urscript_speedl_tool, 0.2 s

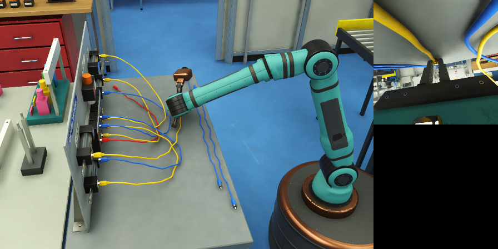R -28 937 1366, 3 57 82, -100 0 3, 14. Camera 1803, 0 61 79, 100 0 0

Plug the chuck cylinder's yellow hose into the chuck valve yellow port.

speedl(in_tool([-0.019, -0.001, -0.013, 0.00, 0.00, 0.00]), a=5)
rq_move(255)
